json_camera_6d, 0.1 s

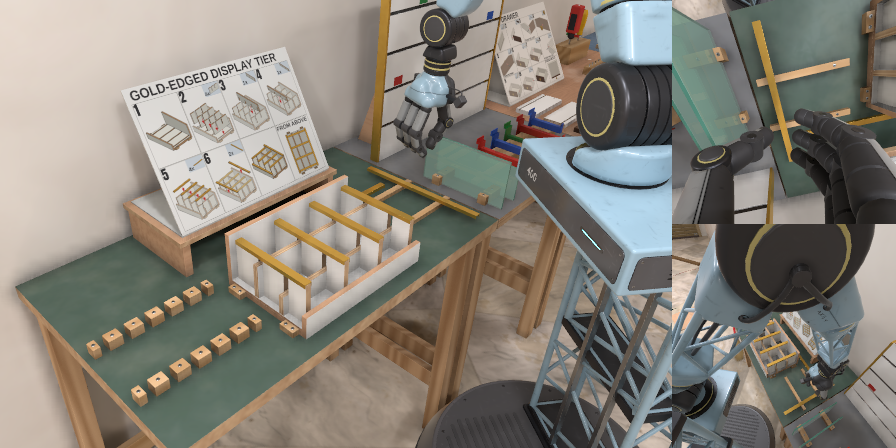R 211 -198 1440, -9 84 54, -85 22 -48, 24, tips 0 -26 175, 30 22 178, 0 21 178, -30 21 178. Base. Camera 768, 3 -84 -55
{"arm": {"position": [0.211, -0.198, 1.440], "rotation": [0.518, 0.502, -0.693, -0.850, 0.216, -0.480], "gripper": 0.024, "thumb": [0.000, -0.026, 0.175], "index": [0.030, 0.022, 0.178], "middle": [0.000, 0.021, 0.178], "ring": [-0.030, 0.021, 0.178]}, "base": [0.000, 0.000, 0.000]}

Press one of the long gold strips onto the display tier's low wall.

{"arm": {"position": [0.212, -0.185, 1.448], "rotation": [0.591, 0.471, -0.654, -0.803, 0.272, -0.530], "gripper": 0.015, "thumb": [0.000, -0.017, 0.172], "index": [0.030, 0.017, 0.176], "middle": [0.000, 0.016, 0.176], "ring": [-0.030, 0.017, 0.176]}, "base": [0.000, 0.000, 0.000]}
